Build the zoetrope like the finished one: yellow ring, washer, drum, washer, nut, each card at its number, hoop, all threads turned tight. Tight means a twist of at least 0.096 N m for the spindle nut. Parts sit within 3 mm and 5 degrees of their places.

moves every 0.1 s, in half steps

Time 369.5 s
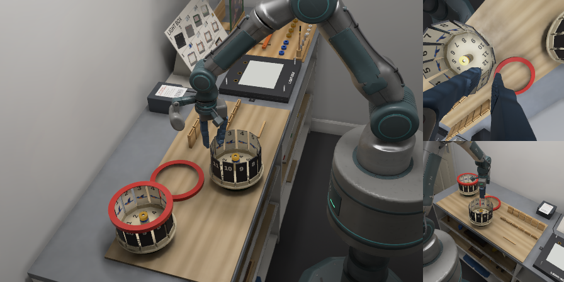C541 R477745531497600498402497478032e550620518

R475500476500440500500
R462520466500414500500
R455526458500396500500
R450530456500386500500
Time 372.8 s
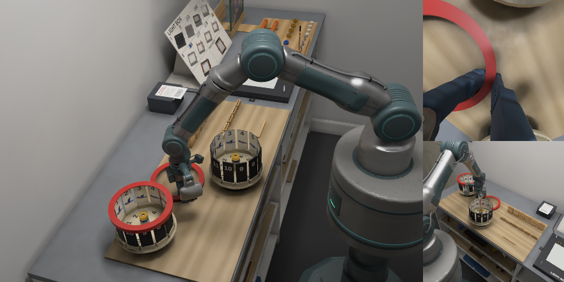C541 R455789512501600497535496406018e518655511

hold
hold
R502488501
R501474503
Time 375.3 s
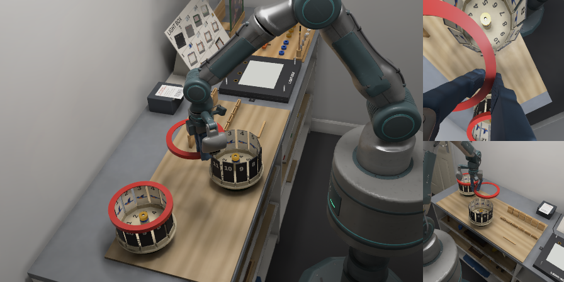C541 R478743513500600496535496406018e551619510

R604506502
R602506501
R594506501
R580508502
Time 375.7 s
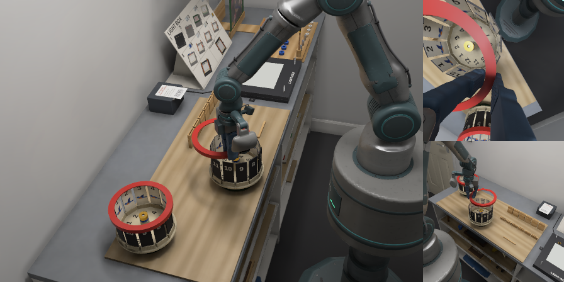C541 R498744513500600496535496406018e563612510

R559514501
R538520501
R519524501
R508522501
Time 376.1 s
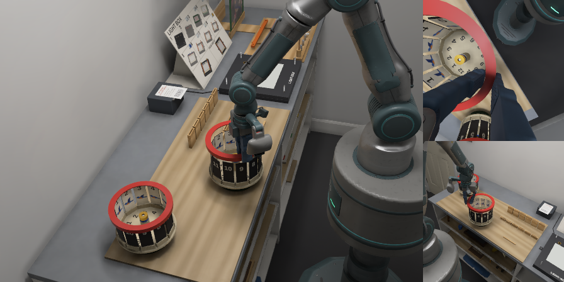C541 R506748514501600496535496406018e565611510

R504512500
R503504499
hold
hold
hold
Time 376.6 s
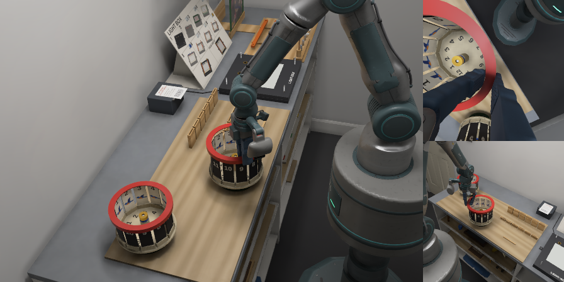C541 R506751514501600496535496406018e564612510

R500506500
R501514498
R501518498
R503516499
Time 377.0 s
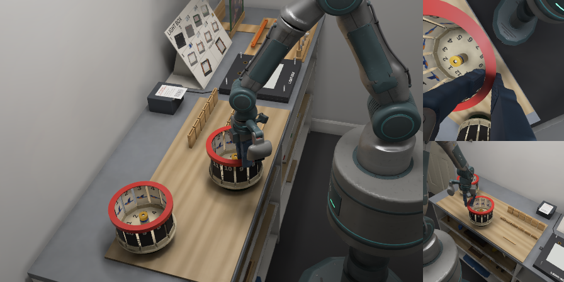C541 R506754513501600496534496406018e562613511

R504512500
R502510501
hold
R502502501
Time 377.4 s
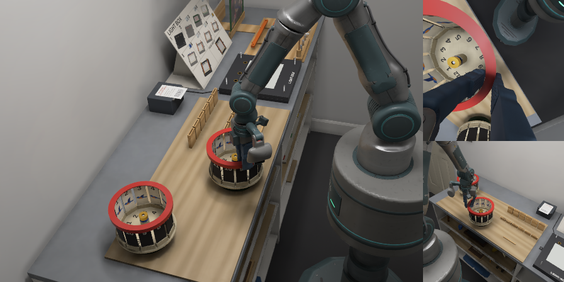C541 R506756513501600496534496406018e560614511

hold
hold
hold
R501498498500500500512
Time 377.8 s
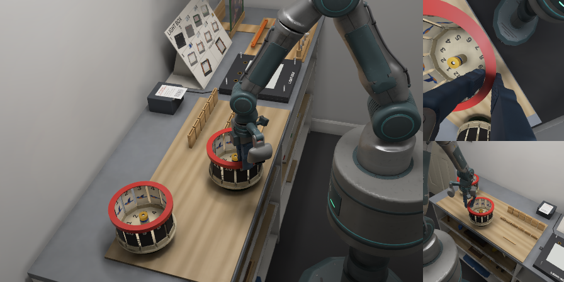C541 R506756514501600496535496406018e560614511

hold
hold
hold
R502498501
hold
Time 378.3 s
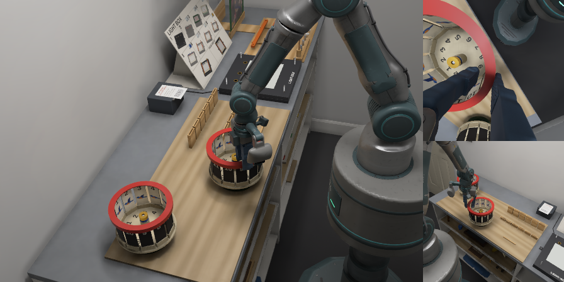C541 R506756513501600496535496406030e560614511

hold
hold
R503484497
R505464493500500500530
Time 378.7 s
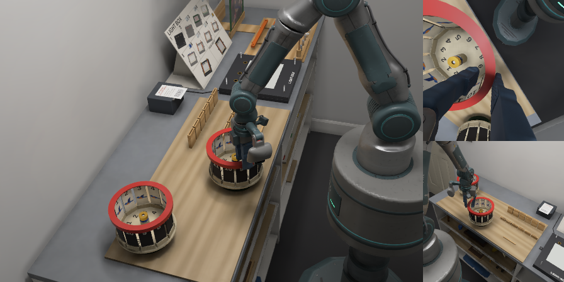C541 R506754513501600496535496406030e560614511

R511434493
R515412493
R520404492
R522414491
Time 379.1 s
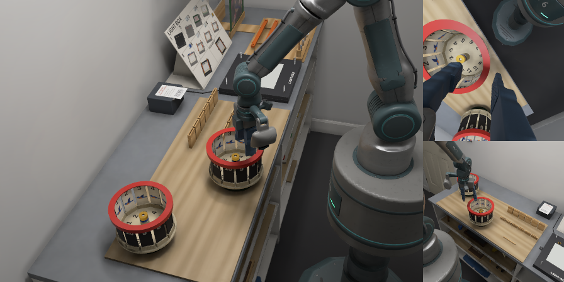C541 R509738512500600496535496406060e574608509

R517438494
R512460496
R504480500
hold
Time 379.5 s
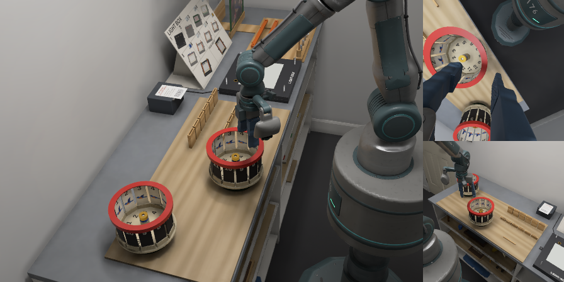C541 R511731511501600496535496406060e582605508

hold
R504498500
hold
hold
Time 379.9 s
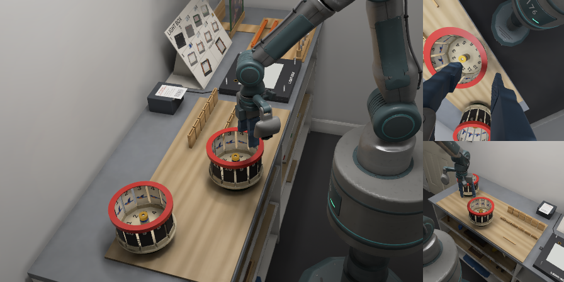C541 R511730511501600496535496406060e583605508

hold
hold
hold
hold
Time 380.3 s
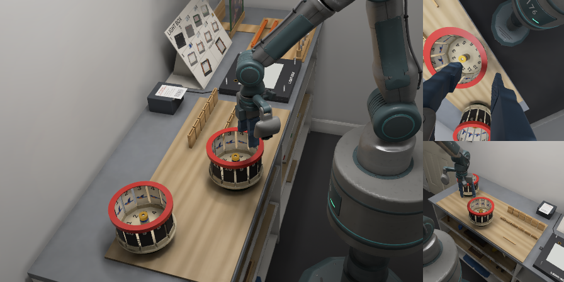C541 R511731511501600496535496406060e582605508

hold
hold
hold
hold
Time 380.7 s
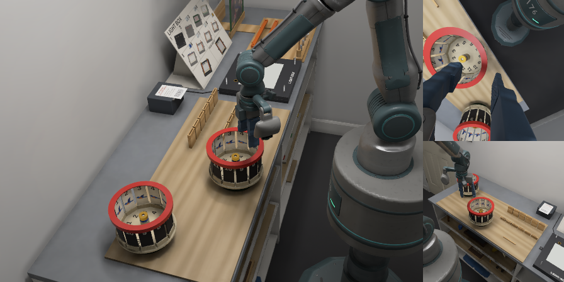C541 R511731511501600496535496406060e582605508

done
